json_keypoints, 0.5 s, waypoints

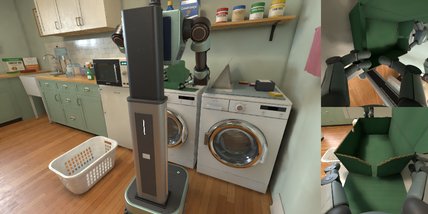R 597 -36 882, 20 89 -41, 98 -20 3, 126, tips 0 -88 138, 12 87 139, -12 86 139. L 616 155 932, -6 -58 -81, -27 -78 57, 15, tips 0 17 130, 12 -16 131, -12 -14 129. Base. Camera -799 -339 1195, 88 33 -35, 35 -94 -3
{"right": {"points": [573.1, -142.7, 931.0, 525.3, -20.8, 879.9, 668.3, -50.5, 884.3], "thumb": [0.0, -87.5, 138.3], "index": [11.5, 86.6, 138.8], "middle": [-11.5, 86.1, 139.1]}, "left": {"points": [623.0, 224.8, 1029.0, 611.4, 141.7, 941.5, 620.6, 168.7, 921.6], "thumb": [0.0, 17.2, 129.8], "index": [11.5, -15.5, 130.7], "middle": [-11.5, -13.9, 129.0]}, "base": [0.0, 0.0, 0.000]}

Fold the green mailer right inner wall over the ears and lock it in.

{"right": {"points": [549.2, -189.8, 971.0, 501.3, -68.0, 920.1, 644.3, -97.6, 924.2], "thumb": [0.0, -87.4, 138.3], "index": [11.5, 86.7, 138.7], "middle": [-11.5, 86.2, 139.0]}, "left": {"points": [621.4, 221.8, 1016.1, 607.6, 133.0, 933.3, 619.6, 168.5, 906.1], "thumb": [0.0, 17.3, 129.8], "index": [11.5, -16.5, 130.9], "middle": [-11.5, -35.8, 140.0]}}
